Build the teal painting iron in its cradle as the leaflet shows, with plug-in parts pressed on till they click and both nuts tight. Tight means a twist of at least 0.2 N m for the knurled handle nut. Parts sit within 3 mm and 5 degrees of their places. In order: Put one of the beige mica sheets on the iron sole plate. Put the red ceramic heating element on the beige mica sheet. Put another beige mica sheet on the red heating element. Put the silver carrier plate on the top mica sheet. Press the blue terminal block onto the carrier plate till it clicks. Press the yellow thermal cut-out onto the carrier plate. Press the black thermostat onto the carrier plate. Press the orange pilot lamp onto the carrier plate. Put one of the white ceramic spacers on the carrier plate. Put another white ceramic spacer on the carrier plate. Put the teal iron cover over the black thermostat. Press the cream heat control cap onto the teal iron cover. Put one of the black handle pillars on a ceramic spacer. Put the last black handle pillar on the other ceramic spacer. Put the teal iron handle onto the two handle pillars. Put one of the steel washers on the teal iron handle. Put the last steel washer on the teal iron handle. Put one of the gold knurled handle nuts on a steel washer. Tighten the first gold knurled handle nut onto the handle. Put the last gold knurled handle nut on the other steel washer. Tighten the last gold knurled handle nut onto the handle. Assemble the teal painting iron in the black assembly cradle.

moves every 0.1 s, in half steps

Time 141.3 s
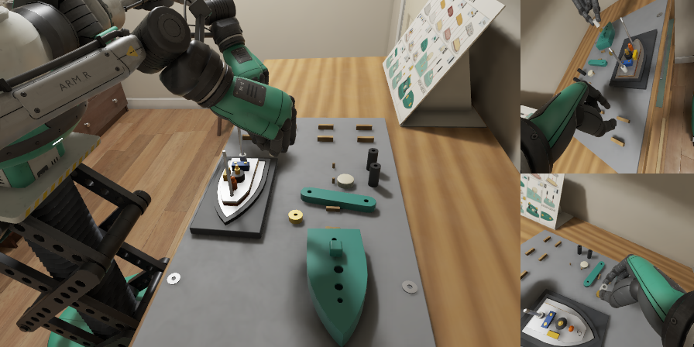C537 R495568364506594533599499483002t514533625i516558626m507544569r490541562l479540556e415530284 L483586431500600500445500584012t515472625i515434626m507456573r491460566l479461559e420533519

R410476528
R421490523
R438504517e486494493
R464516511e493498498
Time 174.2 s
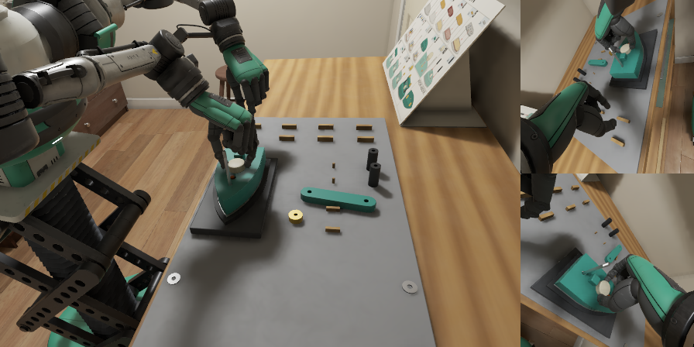C537 R480589383499598481600500493016t515524624i515566625m506544564r490541557l479541551e436523312 L483586431500600500445500584012t515472625i515434626m507456573r491460566l479461559e421532519

R500502500
hold
R498500500r500502499
R498500500
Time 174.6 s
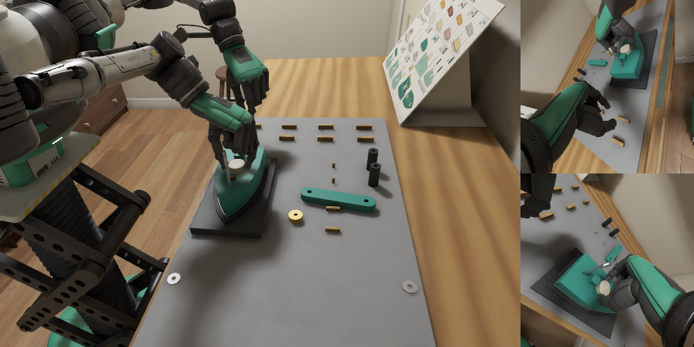C537 R480589383499598481600500492016t515524624i515566625m506545563r490543556l478542551e436523312 L483586431500600500445500584012t515472625i515434626m507456573r491460566l479461559e421532519

hold
hold
Lt500504501i500495501m499500505
Lt500516502i500482502m498495523
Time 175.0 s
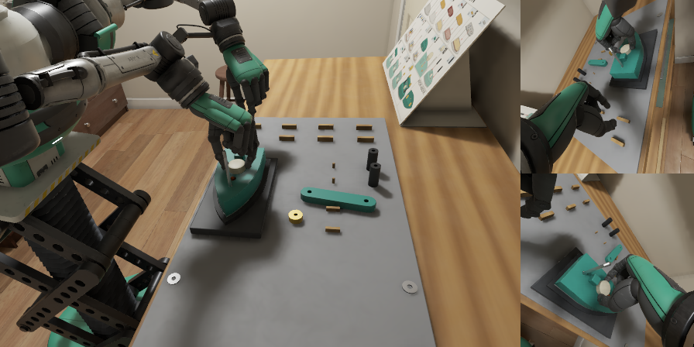C537 R480589383499598481600500492016t514524624i515566625m506545563r490543556l478542551e436523312 L483586431500600500445500584016t514474625i515431627m506456576r491460566l479461559e421532519

Lt500529500i505470500m497472544
Lt501533498i505469498m500448545
Lt501526497i506479497m502448528
Li505489497m501463508
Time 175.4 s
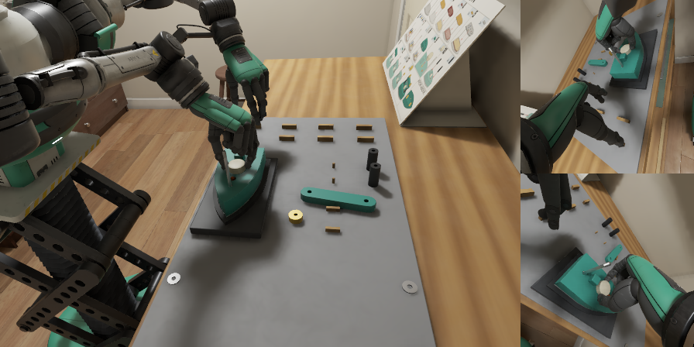C537 R479589383498598481600500492016t514524624i515566625m506545563r490543556l478542551e436523312 L483586431500600500445500584094t515510624i521396625m506406626r491460566l479461559e421532519

Lm501482500
hold
Rt501508498i501493498 Lt500498501i501501500m500503500
Rt500503500i500497500 Lt500492502i500506500m500511500
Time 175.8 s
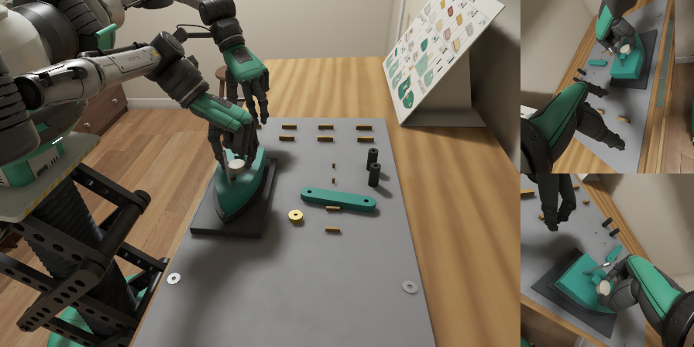C537 R479589383498598481600500493016t514524624i515567625m506545563r490543556l478542551e436523312 L483586431500600500445500584096t515511623i524400626m506397626r491460566l479461559e421532519

Rt500499500i500501500 Lt500487502i500509500m500511500
Rt500498500i500501500 Lt500487501i500507499m500511500
Rt500498500i500501500 Li500508499m500512500
Rt500498500i500502500 Li500509500m500512500
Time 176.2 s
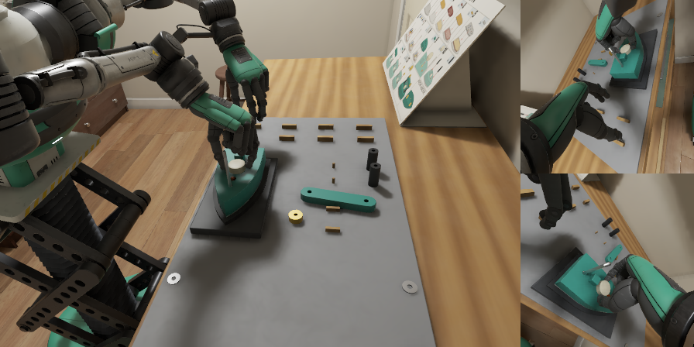C537 R479589383499598481600500493019t514522625i515569626m506545563r490543556l478542551e436523312 L483586431500600500445500584070t516497626i523411626m506412626r491460566l479461559e421532519

Rt500495500i500506500m500500502r500499501l500499501 Lt499497498i500511500m500512500
Rt500497500m500499505r500499502l500500503 Lt499492499i500511500m500512500
Rt501498500m500500506r500498506l500499503 Lt500490500i500511500m500512500
Rm500500506r500499504l501498506 Lt500489500i500510500m500506500
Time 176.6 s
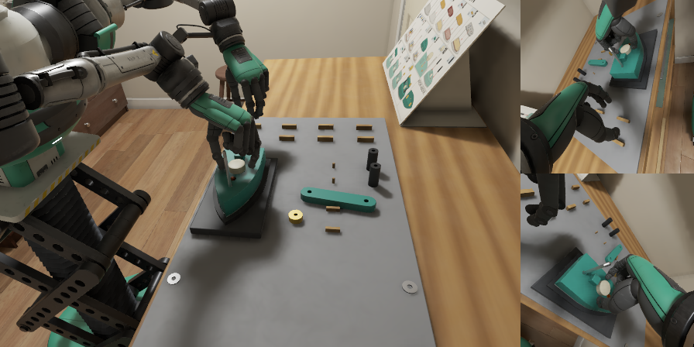C537 R479589383499598481600500493025t515519625i515574625m506544568r490541560l478541554e436523312 L483586431500600500445500584048t515489625i523425626m506427626r491460566l479461559e421532519

Rm500500506r500499507 Lt500489500i500506500m500504500
Rm500499505r500499505l500500503 Lt500490500i500504500
Rm500500502r500499503l500500502 Lt500498499i500503499m500503499
Rm500500501r500500502 Lt500499500i500501500m500501500
Rm500500501r500500501
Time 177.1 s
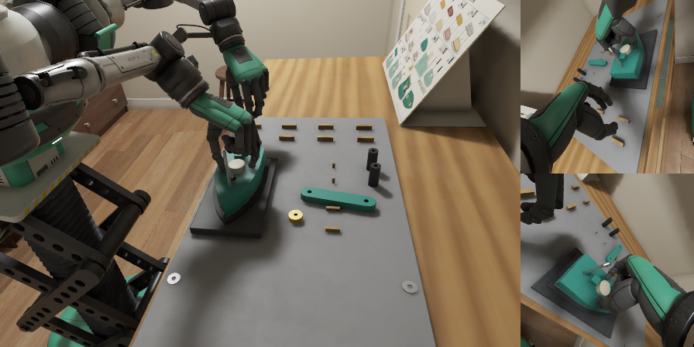C537 R479589383499598481600500492025t515519625i515575626m506544573r490540566l478539559e436523312 L483586431500600500445500584035t515480624i523430625m506430625r491460566l479461559e421532519

Rl501500501 Lt500495500i500501500m500501500r499500499l500500499
R500496500 L502498500t500498500i500499500m500499500r499500500l501500500
R500478498500498500500 L509488494500494500500t500498500
R499458494502494500500 L521476487500488500500i500499500m500499500r500500501l500500501
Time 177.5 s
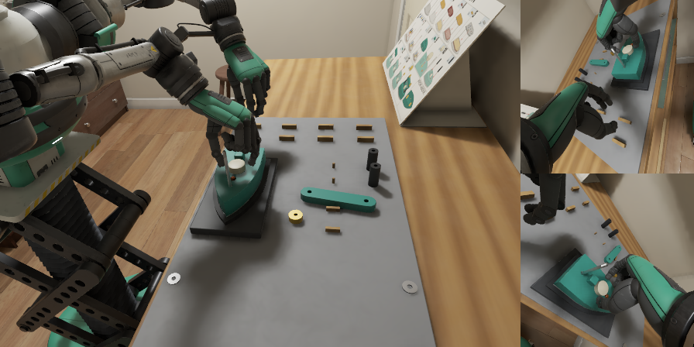C537 R479586382499598481600500493025t515519625i515575626m506543574r490540566l479539559e436522311 L484584430500600500443500582033t515477624i523430625m506429625r490460566l479461559e421531518

R492440477504484499500 L541472476500480500500t500499500
R487432454508474500500 L559476463500474500500
R480444427511466502500 L574482455500470500500
R473466408511464503500e397510383 L579486452500470500500e568462442
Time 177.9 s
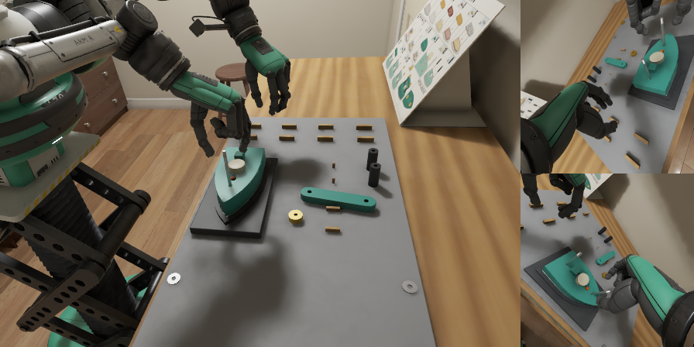C537 R476575372502599486599500513025t515519625i515575626m506543574r490540566l479539559e426520297 L497580423500600500429500570032t515477624i523430625m506429625r490460566l478461560e432525512

R471486398511464503500e383524391 L581490452500468500500e565460437
R469498398511466503500e374536405 L579492454500468498500
R470508400509466504500e372544422 L581496453500468498500
R470516402509464504500e372544440 L581500453500468498500
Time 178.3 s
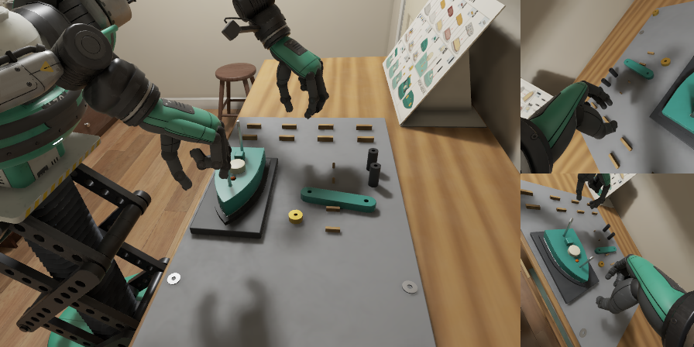C537 R470575351502600494593500537025t515519625i515575626m506543574r490540566l479539559e400526276 L514578413499600500415499552032t515477624i523430625m506429625r490460566l478461560e445518498

R474526403509464504500e383540460 L581504453501466498500
R476532409507466504500 L581504453501466498500
R480536427507472504500 L581508453500468498500
R485536446505478505500 L580510456500468498500
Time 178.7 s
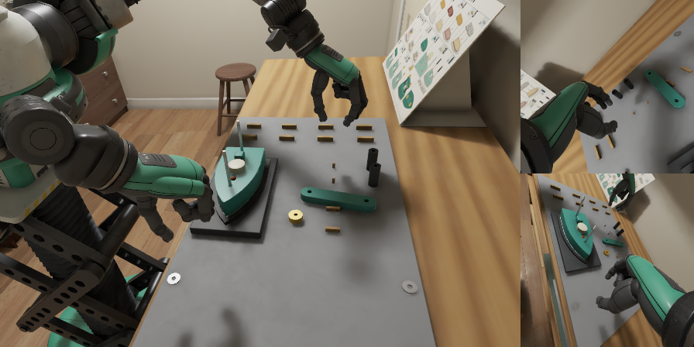C537 R465582334500600500582500557025t515519625i515575626m506543574r490540566l479539559e379534270 L531580403499600500405499531032t515477624i523430625m506429625r490460566l478461560e455517480

R493532471503486503500 L576516459500470498500
R498526490500492502500 L571520462500472498500
R500516498 L555526470501476498500
L538528478501480498500
